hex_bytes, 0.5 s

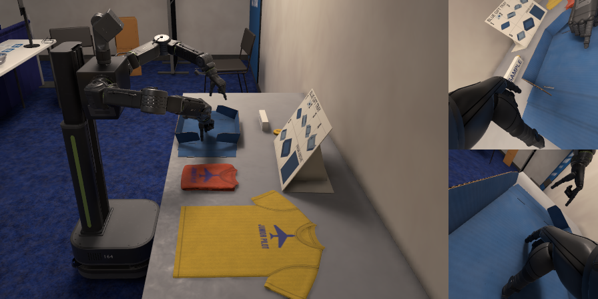R -92 798 1678, 1 100 1, 16 -1 99, 60, tips 13 -11 103, 13 88 104, 5 37 63, -8 34 56, -18 33 50. L -29 708 1965, 0 100 0, -82 0 58, 61, tips 13 10 103, 13 -89 104, 5 -37 63, -8 -33 56, -18 -32 50. Base. Camera 808, 0 46 89, 100 -1 0

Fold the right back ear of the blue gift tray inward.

8008008008008008006FA80080080080080080080080080080080080080080080095AAD17C07F2807AF9403800800800800800800800800800800800800800800800800800800
